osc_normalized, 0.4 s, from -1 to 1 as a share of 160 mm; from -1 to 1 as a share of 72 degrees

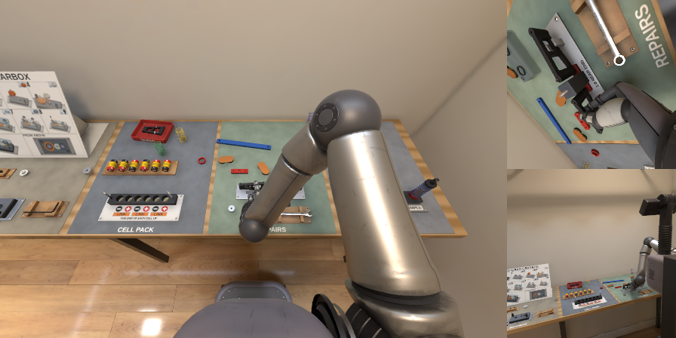R 437 -9 55, 99 8 -8, -7 -10 -99, 0, tips 13 31 105, 14 45 106, 5 38 53, -9 36 46. Base. Head 0 56. Camera 122 -1 619, 56 0 -83, 0 -100 0

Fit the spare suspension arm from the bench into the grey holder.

[-0.003, 0.004, -0.005, 0.000, 0.000, 0.000, 1.00, -0.001, -0.018, 0.009, -0.001, 0.016, 0.004, 0.000, 0.000, 0.000, 0.000, 0.000, 0.000, 0.000, 0.000, 0.000, 0.000, 0.000]
